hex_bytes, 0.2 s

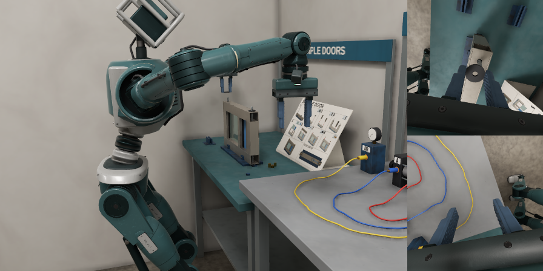R 236 214 1038, 0 100 0, -100 0 -6, 59. L 110 233 2059, 0 100 -2, 97 1 25, 31. Base. Camera 546, -1 22 97, 100 4 0

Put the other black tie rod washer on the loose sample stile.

8008008008008008007708E084382B800800800CD3800800800
